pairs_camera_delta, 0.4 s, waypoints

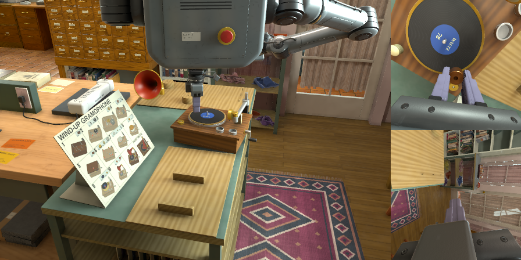R 262 -348 1555, -2 -2 100, -9 -100 -2, 0. L 4 -98 1478, 0 87 48, 8 48 -87, 26. Base. Camera 798, -1 -87 -49

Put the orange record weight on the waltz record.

R: position x=+0 y=+0 z=+0 rotation rx=+0.0 ry=+0.0 rz=+0.0 | L: position x=+50 y=-33 z=+22 rotation rx=+0.3 ry=+15.9 rz=+8.5 grip=-25
